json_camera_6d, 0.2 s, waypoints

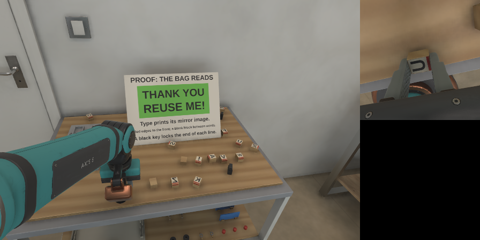R -181 231 689, -5 83 56, 99 -5 16, 29. Camera 631, 5 -83 -56
{"arm": {"position": [-0.181, 0.231, 0.689], "rotation": [-0.162, -0.558, 0.814, 0.985, -0.047, 0.164], "gripper": 0.029}}

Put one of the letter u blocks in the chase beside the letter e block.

{"arm": {"position": [-0.193, 0.188, 0.671], "rotation": [-0.339, -0.540, 0.771, 0.939, -0.147, 0.310], "gripper": 0.020}}
